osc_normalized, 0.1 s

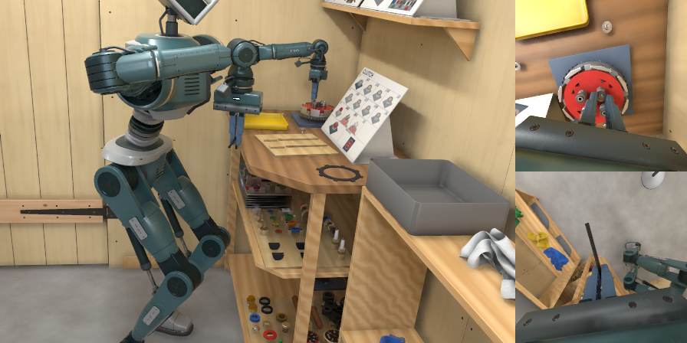R 382 -356 1027, 0 0 -100, -99 -13 0, 4. L 382 664 948, 0 -1 -100, -1 100 -1, 16. Base. Camera 758 -1472 1388, -25 90 -35, 95 30 7

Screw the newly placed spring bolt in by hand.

[0.000, 0.000, 0.000, 0.000, 0.000, 0.000, 0.99, 0.000, 0.000, 0.000, -0.003, 0.001, 0.333, 0.72, 0.000, 0.000, 0.000]
